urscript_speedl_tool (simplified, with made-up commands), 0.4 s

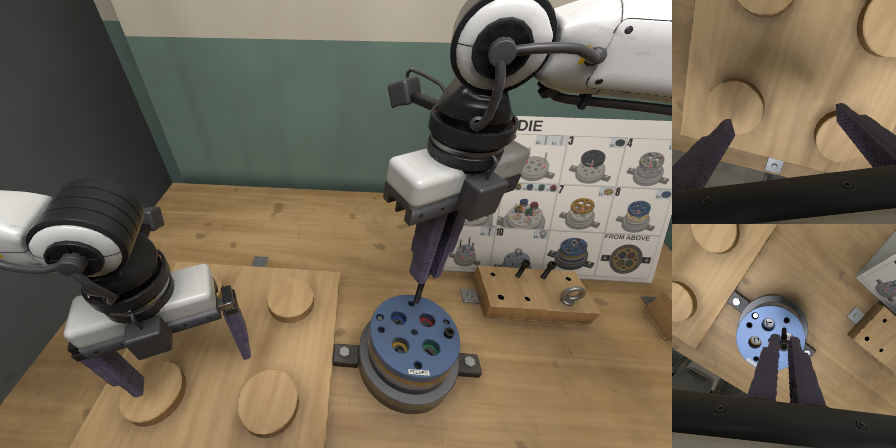R 115 314 253, 0 100 0, 91 0 42, 12. L -194 431 180, 0 100 0, 94 0 35, 128. Base. Camera 502, 0 68 73, 100 0 0

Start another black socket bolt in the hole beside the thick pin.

right: speedl(in_tool([-0.007, -0.125, 0.018, 0.00, 0.00, -1.41]), a=5)
right: rq_move(255)
left: speedl(in_tool([0.000, 0.000, 0.000, 0.00, 0.00, 0.00]), a=5)
left: rq_move(0)
set_base([0.000, 0.000, 0.000])
